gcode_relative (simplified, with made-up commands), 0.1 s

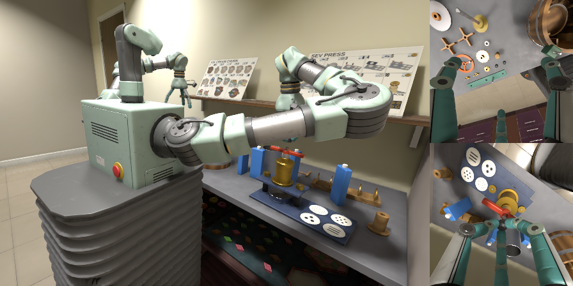R 376 -367 1052, 12 -9 -99, 11 99 -8, 13, tips 0 -13 146, 13 8 146, -13 7 146. L 502 308 1094, 0 0 -100, 0 -100 0, 142, tips 0 82 147, 71 -41 147, -71 -41 147. Base. Camera -304 -548 1213, 77 57 -28, 60 -80 4

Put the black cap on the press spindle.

T1 G91 G1 X0.3 Y0.3 Z-0.2 A0.0 B0.0 C0.0 S0.3
